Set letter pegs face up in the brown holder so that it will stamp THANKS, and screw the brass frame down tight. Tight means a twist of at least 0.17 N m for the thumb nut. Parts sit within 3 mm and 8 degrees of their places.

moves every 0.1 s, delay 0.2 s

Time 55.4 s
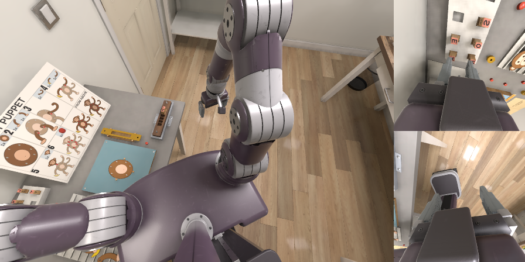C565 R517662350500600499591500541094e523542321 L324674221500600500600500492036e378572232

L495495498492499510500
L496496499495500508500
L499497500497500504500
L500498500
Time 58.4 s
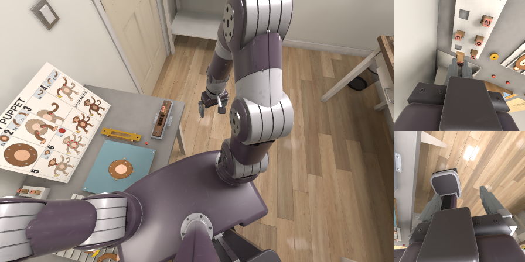C565 R517662350500600499591500541094e523542321 L325665223479596484598520492013e385562238

L538499536500501498500
L540499538500501498500
L540499539501501497500
L540500539501501497500
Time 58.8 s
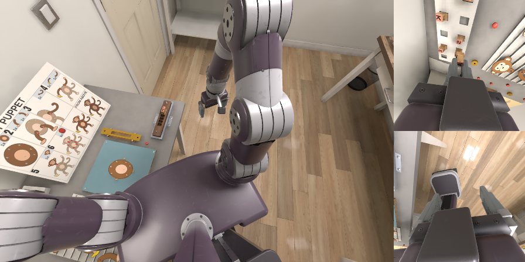C565 R517662350501600499591500541094e523542321 L339665237481597484598518491013e393555245

L540500538
L540500538500501498500
L540500538500501497500
L540500538
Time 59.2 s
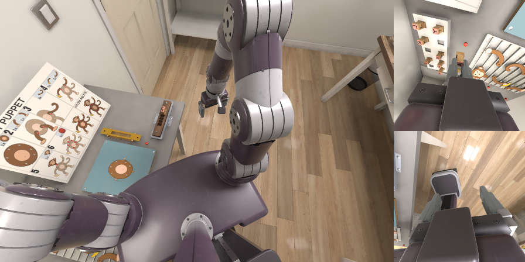C565 R517662350501600499591500541094e523542321 L355665253483597484598516489013e402551253

L540500538501501498500
L540500537501501497500
L540500537501501497500
L540500538501501497500
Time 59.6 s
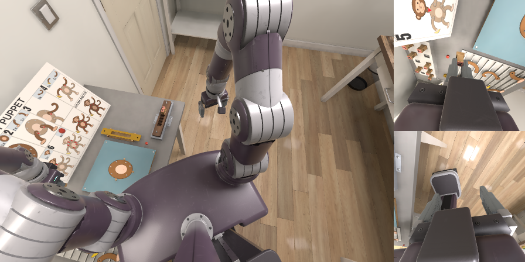C565 R517662350501600499591500541094e523542321 L369665268485597483598514488013e411549262

L539500538
L539500538501501497500
L540500538501501497500
L540500538501501497500
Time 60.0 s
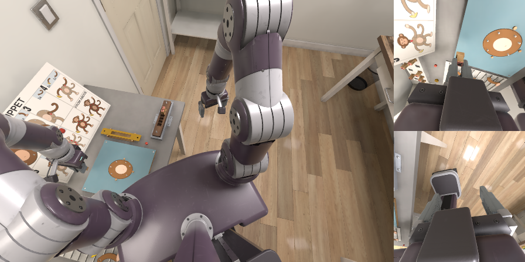C565 R517662350501600499591500541094e523542321 L386665284487598483599511487013e419548270

L539500538501501497500
L539500538501501497500
L539500538501501497500
L540500538501501497500
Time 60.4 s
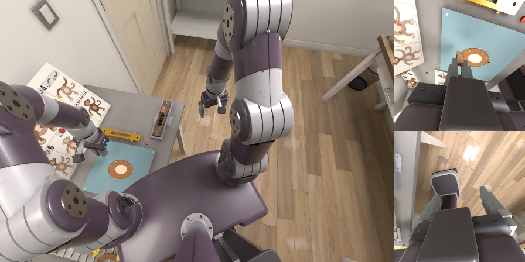C565 R517662350501600499591500541094e523542321 L402665301489598483599509486013e426549279

L540500538500501497500
L539499538500501497500
L539499538501501497500
L539499537501501497500
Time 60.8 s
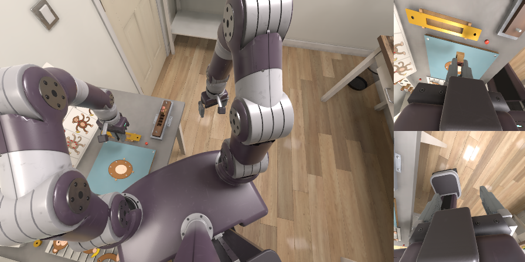C565 R517662350500600499591500541094e523542320 L420665319491598483599506484013e434552288

L539499538
L540500538501501498500
L539500538501501497500
L538500537501501497500
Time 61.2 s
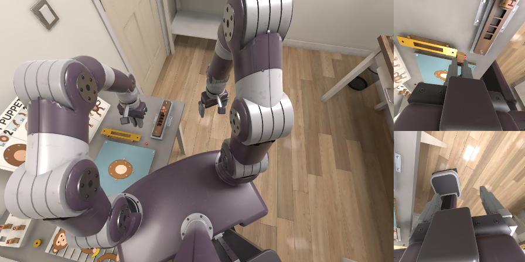C565 R517662350500600499591500541094e523542320 L437665336493598483598504483013e442557297

L536501535
Re500500500 L527507526501501498500e514518520
L517515515
L507520506
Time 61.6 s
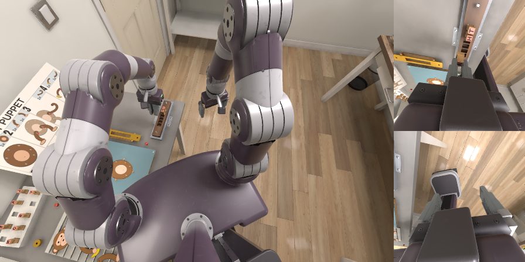C565 R517662350500600499591500541094e523542320 L452666351495598483598501481013e449565305

L502521502
L500513500
L500504499500500500500
hold
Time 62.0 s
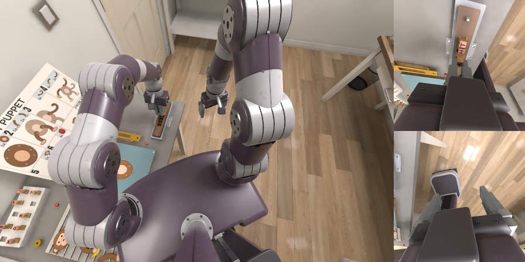C565 R517663350500600499591500541094e523542320 L455675354497598483598500481013e452572311

hold
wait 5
L499499498
L498499497
hold
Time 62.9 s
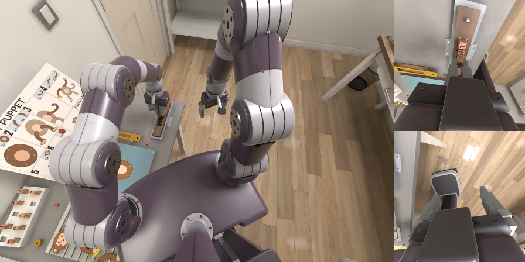C565 R517663350500600499591500541094e523542320 L455675354497599483598500481013e452573311

hold
L500499499
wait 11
L500500499
L500501499
L500503499
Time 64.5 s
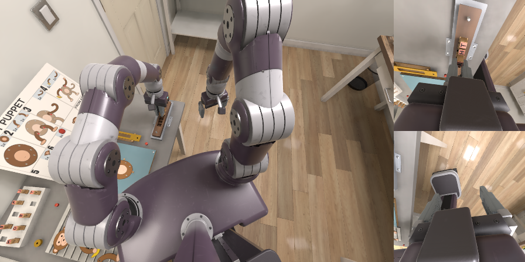C565 R517663350500600499591500541094e523542320 L454675354497599483598500481013e451572311

L500504499
L500504499
L500504498
L499504498
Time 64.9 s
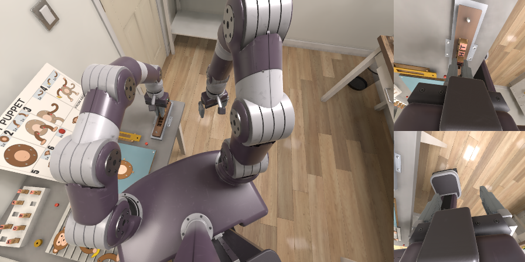C565 R517663350500600499591500541094e523542320 L455676354497598483598500481013e452573311

L499505499
L500505500
L500503499
L500504499
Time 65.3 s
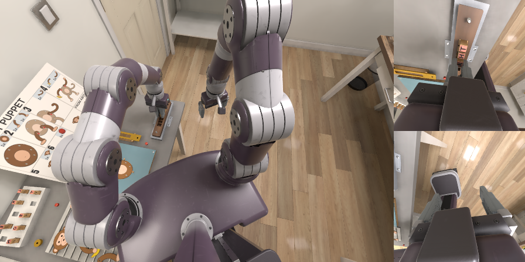C565 R517663350500600499591500541094e523543320 L454678354497598483598500481013e452575312

L500504499
L500503499
hold
hold
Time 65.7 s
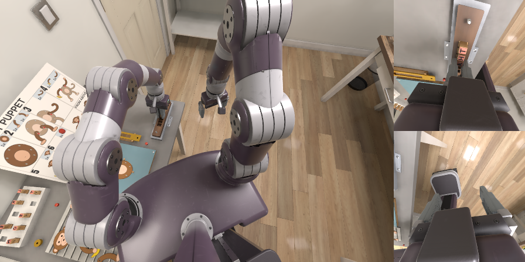C565 R517663350500600499591500541094e523542320 L455680354497599483598500481013e452576313

L500499499
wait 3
L500499499500500500523
hold
hold
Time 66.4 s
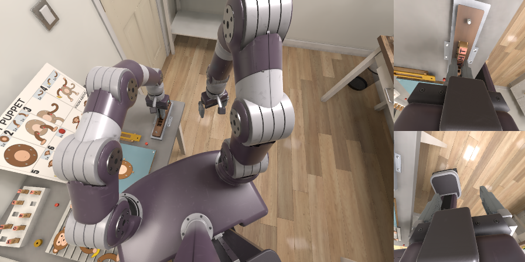C565 R517663350500600499591500541094e523543320 L455680354496598483598500481013e452576313

hold
L499495498
L498483497
L494477494
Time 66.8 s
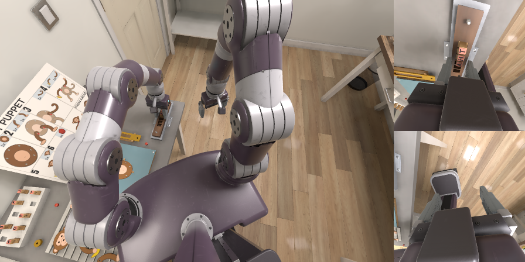C565 R517663350500600499591500541094e523542320 L455680354496598483598500481036e452576313

L488483486501500500500
L479492477
L470497468501499500500
L465499462501499500500
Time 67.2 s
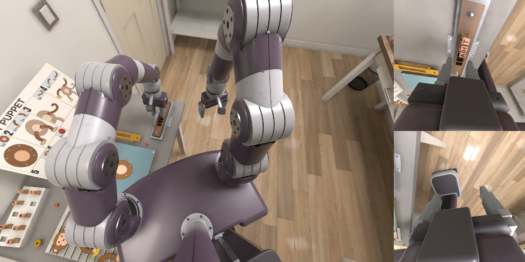C565 R517663350500600499591500541094e523542320 L452673351496599484598500481036e450569309

L463500459501499500500
L462500459501499500500
L462500459501499500500
L462500459501499500500
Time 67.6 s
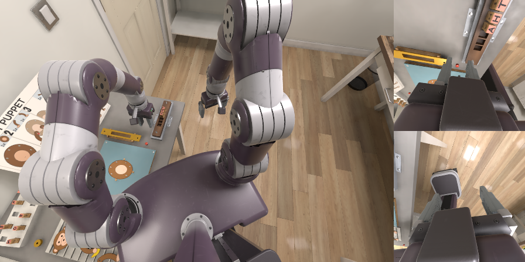C565 R517663350500600499591500541094e523543320 L439673336497599486598500482036e442561301

L462500459
L462500458501499501500
L462500459
L463500459501499500500
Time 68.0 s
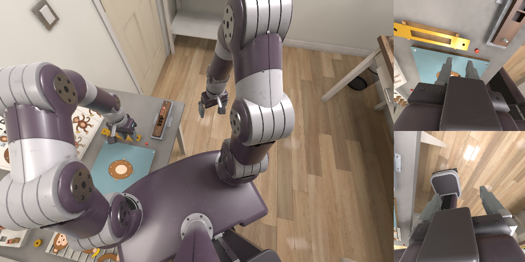C565 R517663350500600499591500541094e523543320 L422673319498599488599500483036e432555292

L463500459
L462500459501499501500
L462500459
L462500459501499501500
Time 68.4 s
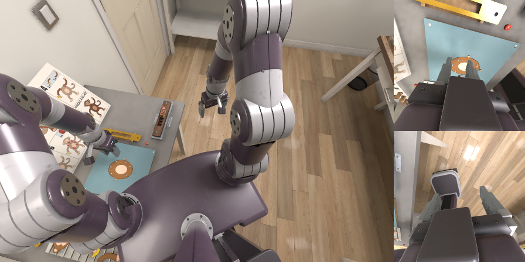C565 R517663350500600499591500541094e523543320 L407673302499600490599499485036e422552283

L462499459
L462499459500499501500
L462500459500499501500
L462500459501499501500
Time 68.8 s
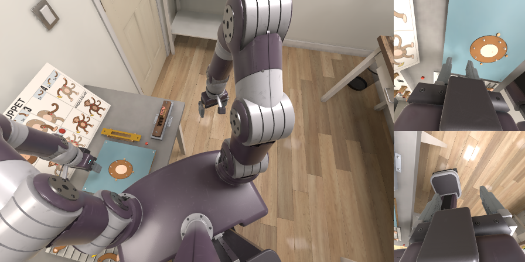C565 R517663350500600499591500541094e523543321 L391674284500600493599499486036e411551272

L461499459
L461499459500499501500
L461499460500499501500
L462500459501499501500
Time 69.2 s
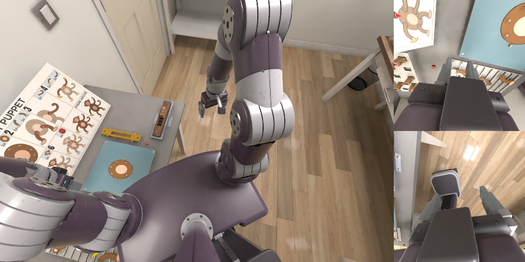C565 R517663350500600499591500541094e523543321 L377674269500600495599500488036e401552260

L462500459
L461500459500499501500
L461499459500499500500
L462499459501499500500
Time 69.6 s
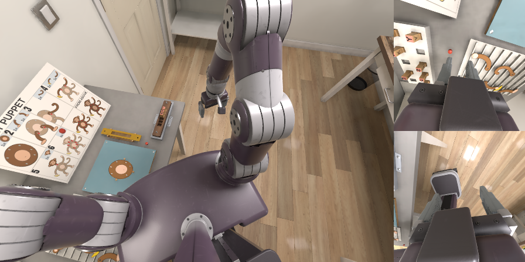C565 R517663350500600499591500541094e523543321 L359674250500600497599500489036e393555249

L462500459501499501500
L464500461501499501500
L469499466500499501500
L476499474500499501500
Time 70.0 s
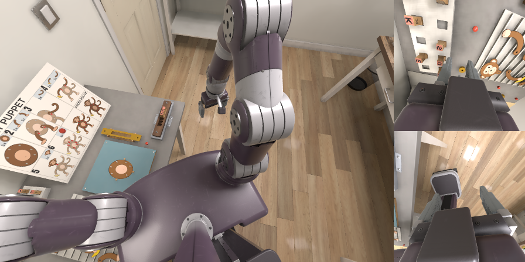C565 R517663350500600499591500541094e523543321 L345674235501600499600499490036e385562238

L484499483
L491499490
hold
hold
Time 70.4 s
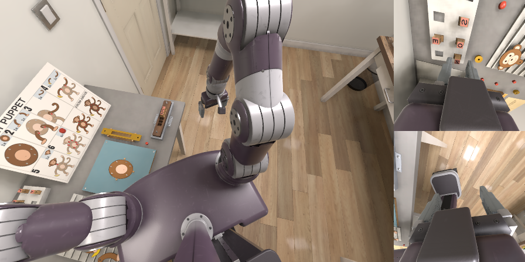C565 R517663350500600499591500541094e523543321 L333675221500600500600500491036e381568231

hold
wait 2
L501499501
L502499501
hold
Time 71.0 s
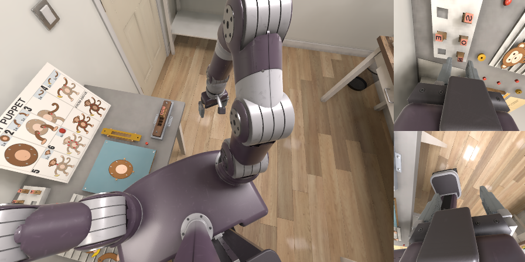C565 R517663350500600499591500541094e523543321 L332675220500600500600500492036e381568231

hold
hold
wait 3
L501505500
L501512500500499500500
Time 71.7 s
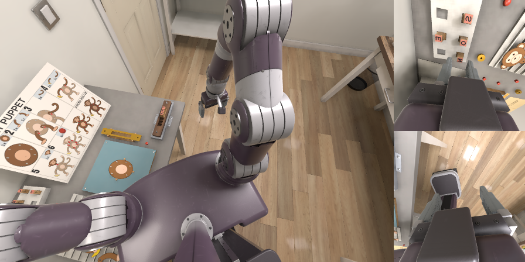C565 R517663350500600499591500541094e523543321 L332675220500600500600500492036e381568231

L501514499
L502512499
L502507500
hold
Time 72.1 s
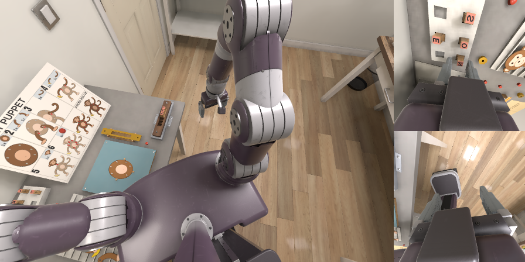C565 R517663350501600499591500541094e523543321 L332680220500600500600500492036e379571231

hold
L501498500500499500464
hold
hold
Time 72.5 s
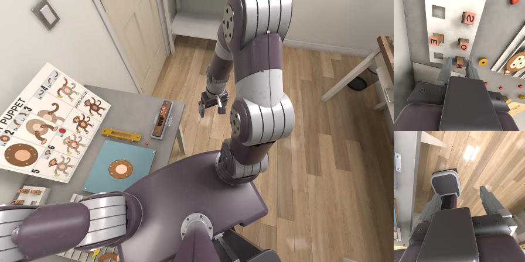C565 R517663350500600499591500541094e523543321 L332681220500600500600500492036e379572231

hold
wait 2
L501481499
L501464500
L505461503
